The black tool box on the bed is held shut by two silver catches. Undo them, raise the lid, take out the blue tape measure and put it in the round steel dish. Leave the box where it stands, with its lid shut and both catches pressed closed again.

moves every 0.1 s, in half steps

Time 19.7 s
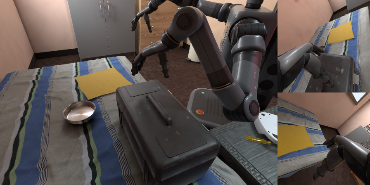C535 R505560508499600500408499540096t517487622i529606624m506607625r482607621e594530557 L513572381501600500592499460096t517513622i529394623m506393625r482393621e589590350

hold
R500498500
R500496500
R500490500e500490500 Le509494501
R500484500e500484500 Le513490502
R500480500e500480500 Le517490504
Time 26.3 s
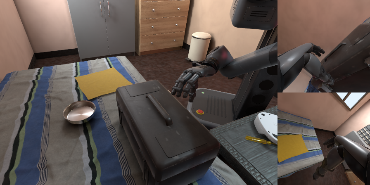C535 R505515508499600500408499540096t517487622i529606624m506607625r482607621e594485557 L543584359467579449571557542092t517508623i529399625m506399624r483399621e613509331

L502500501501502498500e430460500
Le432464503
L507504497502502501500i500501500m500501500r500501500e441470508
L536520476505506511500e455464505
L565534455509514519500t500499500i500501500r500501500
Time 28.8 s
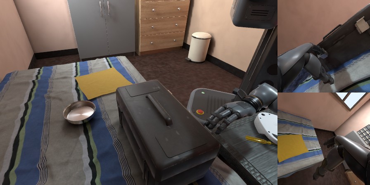C535 R506514508499600500408499540096t517487622i529606624m506607625r482607621e594485557 L576612346451583474574555537090t517506623i528401625m506399623r483400621e613508331

L509560504511502481500m500522504
R498500496 L516526526
R502498501 L526492550501504496500m500497500
L502468570498508503500m500491499
L468458578496510509500m500491499
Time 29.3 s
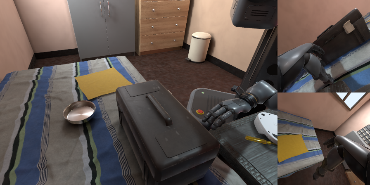C535 R505514508499600500408499540096t517487622i529606624m506607625r482607621e594485557 L577614358453585478578552535088t517507623i528401625m506404625r483400621e616512332

L448454578495512514500m500494499
L444450576495512514500m500497500e482514502
L441448574495510514500e477514501
L440450568495510514500
L450456558496510512500
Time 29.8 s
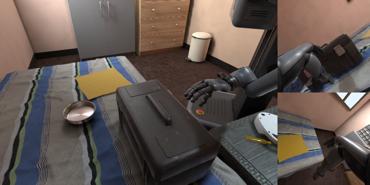C535 R505515507499600500408499540096t517487622i529606624m506607625r482607621e594485557 L562602376442579480575562525090t517507623i528401625m506400625r483400621e611516332

R502500501 L462466544499508509500
L478482524
L491494509500502503500
hold
hold
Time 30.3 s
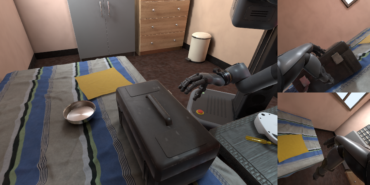C535 R505515507499600500408499540096t517487622i529606624m506607625r482607621e594485557 L556597382438576481573565522090t517507623i528401625m506400625r483400621e610517333

L486502517500502500500
L470504535500504500500
L463510542501506498500
L462514540500506497500
L471520528501506496500
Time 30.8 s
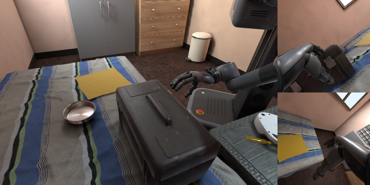C535 R505515508499600500408499540096t517487622i529606624m506607625r482607621e594485557 L548600391438577484574564519090t517507623i528401625m506400625r483400621e609524335

L480524518502504494500
L490528508502502494500
L498530503502500494500
L508524503502500494500
L517518507502500494500
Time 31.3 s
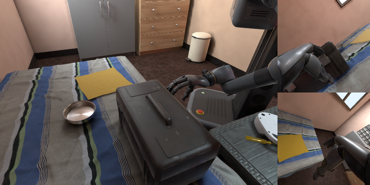C535 R505514508499600500408499540096t517487622i529606624m506607625r482607621e594485557 L548606393441580485577561519093t517507623i528400624m506395624r483400621e608528337

L526524508503502492500m500504501e502508504
L529530511502502490500m500508501
L529538511502500487500m500513502
L525546510504500483500m500517503
R496502499 L517556504505502482500m500519504
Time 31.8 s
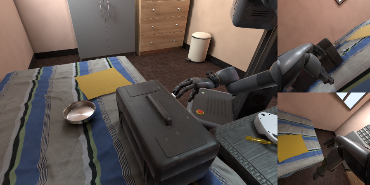C535 R506514508499600500408499540096t517487622i529606624m506607625r482607621e594485557 L556613396446583486581556519088t517506623i528401625m506403624r483400621e612532339

L510554500504500483500m500512503
L529520496503498492500
L548486490500498503500m500497500
L538456466496496517500m500493499
R500500500 L516440443493492527500m500492499
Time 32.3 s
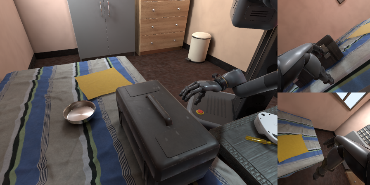C535 R505514508499600500408499540096t517487622i529606624m506607625r482607621e594485557 L563614393445582485580557521087t517507623i528401625m506406625r483400621e615531338

L497434432493492531500e495456479
L486434426491490530500e487456481
L472438424491490528500
L461448424491490523500
L444464429493490520500
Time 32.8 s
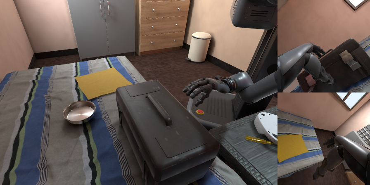C535 R505515508499600500408499540096t517487622i529606624m506607625r482607621e594485557 L556596371428564474560577522090t517507623i528401625m506401624r483400621e612519333

L434482437495492518500
L436500452496496512500
L445514471497498508500
L468512487
hold
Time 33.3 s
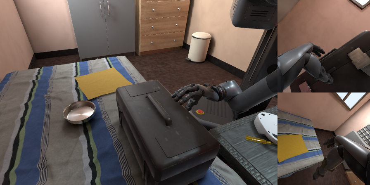C535 R505515508499600500408499540096t517487622i529606624m506607625r482607621e594485557 L543597362424557470553582521090t517507623i528401625m506401624r483400621e608519333

L500500500
hold
L498502499
L486506492
L474510489
L474506489
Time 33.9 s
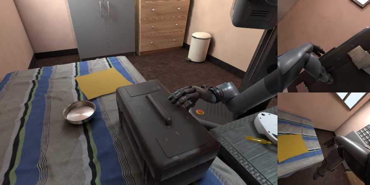C535 R505515508499600500408499540096t517487622i529606624m506607625r482607621e594485557 L539598360424557470553582521090t517507623i528401625m506401624r483400621e608520334

L481496492
L491482496500500497500
L496470499501500496500t500498500i500501500m500501500r500503500e482464490
L497458500t500496501r500502500
L496448499t500496501i500503500m500503500r500502500
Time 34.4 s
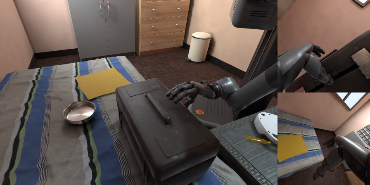C535 R505515508499600500408499540096t517487622i529606624m506607625r482607621e594485557 L537591359425559470555581522091t517509623i528402625m506401624r483402621e604513332

L492438497t500491502m500501500r500505500
L485432494500500500500t500482503i500507501m500503500
L471428489502500494500t501469503i499513502m500507501
L457426485504500488500t501462500i499517501m500509500
L458444487505500486500t502469498i499513501m500507500
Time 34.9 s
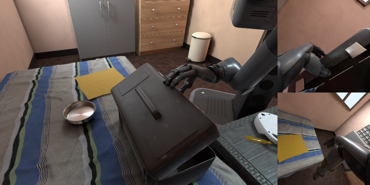C535 R505514507499600500408499540096t517487622i529606624m506607625r482607621e594485557 L530573356429565472560576524053t517482625i527415626m506410625r483407621e590489333

L465468498505502489500t502475496i499511500m500506500e395410566
R500500500 L472478498504500491500t502484497i499513499m500506500r500501500e437438551
L471476492501500491500t503482493i498522496m500515498r501506500e472444537
L468474490501500491500t503490496i499517497m500513499r501512500e498448523
L468476490502500490500t501494498i499508499m500505499r501507500e513448516
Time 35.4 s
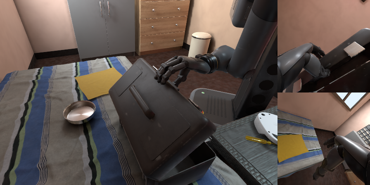C535 R505515507499600500408499540096t517487622i529606624m506607625r482607621e594485557 L524568354434571474566571526047t516482624i527419625m506418624r484413621e575469346

L460476487506500485500t500496501i500498501m500497500r500496500e525444517
L453478484508500479500t499497501i501494501m500494500r499490500e532440520
L444480478510500475500t500497501i500496501r499493500e537442521
L438482474511500471500t500499501i500497501m500496501r500496500e533448523
R500500500 L430480471511500466500t500501500i500498500r500497500e533458519
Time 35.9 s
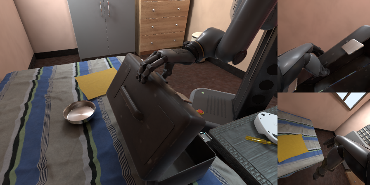C535 R505514508499600500408499540096t517487622i529606624m506607625r482607621e594485557 L509563349452586481580551531051t516480625i527413627m506412625r483407621e582455351

L427480471511500466500t500506500i501493500m500494500r499493500e533474506
L429482472513500468500t501513499i501492499m500496500r500496500e526494494
L429488472514500466500t501515499i501493499m500499500r500499500e506506492
L431494473512500465500t501510499m500502500r500503500
R500500500 L434498476510500468500t500503499i500500499m500504499r500504500
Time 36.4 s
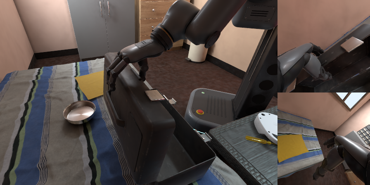C535 R505515507499600500408499540096t517487622i529606624m506607625r482607621e594485557 L491560342482598492591520536072t517495624i528404626m506409625r483404621e585453351

L440502478509500472500i500502499r500504500
L446506479510500475500m500504500r500504500
L451506480508500479500t500499500i500502500r500505500
L455510483507500480500t500505500i500497500m500498500r500499500
R500500500 L460514487505500482500i500498500m500497500r500499500
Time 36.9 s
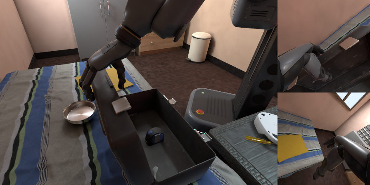C535 R505515508499600500408499540096t517487622i529606624m506607625r482607621e594485557 L478562337503600501593497537073t517496623i528405625m506409625r483408621e569455360

L466514489506500485500t500504500i500501500m500497500
L483510493i500503500
L497504498500500497500
hold
hold
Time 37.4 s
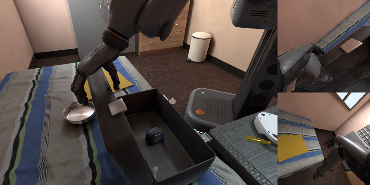C535 R505515507499600500408499540096t517487622i529606624m506607625r482607621e594485557 L475563336509600503593491536075t517499623i528408625m506408625r483408621e561459366

L501502498
hold
L503484500499500504500t500502500i500498500m500497500r500497500
L507458500497500508500t500501500i500500499m500499500r500499500
L515432503496500512500t500505500i500495500m500495500r500495500
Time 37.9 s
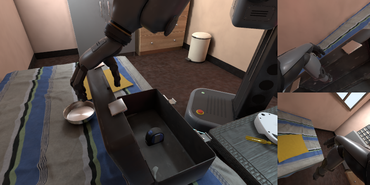C535 R505515507499600500408499540096t517487622i529606624m506607625r482607621e594485557 L475558335504600501593495537077t517500623i528407624m506406625r483406621e563456365

L527414504494498515500t500503500i500497500m500500499r500499500
L549428510495498514500t500505500i500495500m500495499r500495500
L577456519t500502500i500499500m500499500r500499500
L594490527t500503500i500497500m500495500r500496500
L598510527498500499500t500501500i500499500m500499500r500499500
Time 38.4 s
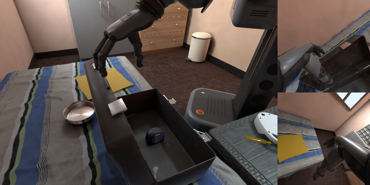C535 R505515507499600500408499540096t517487622i529606624m506607625r482607621e594485557 L490545340496600499593504537088t516506623i528401625m506402624r483402621e583443363

L592534525t501502500i500498500m500497500r500497500
L579558523500500500500
L564578520499500502500
L551590518499502502500
L543594518499500502500
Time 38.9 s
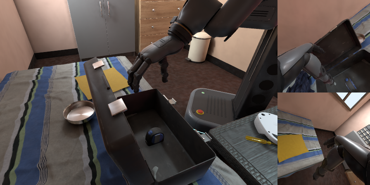C535 R505515507499600500408499540096t517487622i529606624m506607625r482607621e594485557 L509561346494600497593506537092t517508623i529399625m506399624r483399621e596450351

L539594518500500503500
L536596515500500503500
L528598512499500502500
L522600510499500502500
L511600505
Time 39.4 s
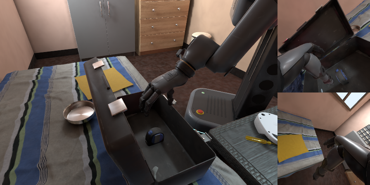C535 R505515507499600500408499540096t517487622i529606624m506607625r482607621e594485557 L518587350492600497592509537092t517508623i529399625m506399624r483399621e588466341

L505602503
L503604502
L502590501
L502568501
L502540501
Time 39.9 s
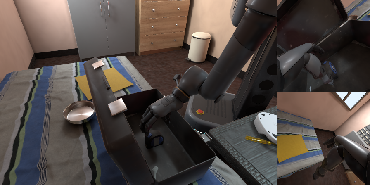C535 R505515507499600500408499540096t517487622i529606624m506607625r482607621e594485557 L519613350492600497592508537092t517508623i529399625m506399624r483399621e574485340

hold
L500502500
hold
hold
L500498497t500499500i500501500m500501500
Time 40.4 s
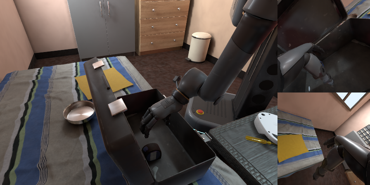C535 R505515507499600500408499540096t517487622i529606624m506607625r482607621e594485557 L519613350492600497592509537092t517508623i529399625m506399624r483399621e573486340

L497498483498504506500t500498500r500504500
L493498471498506510500t500489502i500506501m500503500
L495500472498506510500t500497500i500502500r500501500
L494500477497504508500t500493501i500504501m500503500r500501500
L497500481498504506500t500484501i499509501m500506500
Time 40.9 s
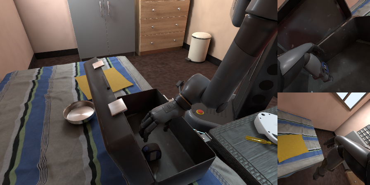C535 R505515507499600500408499540096t517487622i529606624m506607625r482607621e594485557 L518613343485599495593516533079t517499624i528404625m506403624r483402621e573487340

L495498482498504506500t500498500i500501500m500502500e516506491
L494498481498504506500t500507499i500497499e528512485
L497498476498504506500m500498500e531516483
L496498478499504509500e534518482
L496500478498504510500e537522482
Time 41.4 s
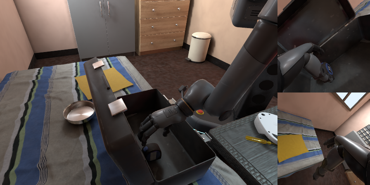C535 R505515507499600500408499540096t517487622i529606624m506607625r482607621e594485557 L516613338478597494593523529083t517503624i528404625m506404624r483403621e580490337

L496498475496502509500e539522483
L497496481e524512490
L499498492
hold
hold
hold
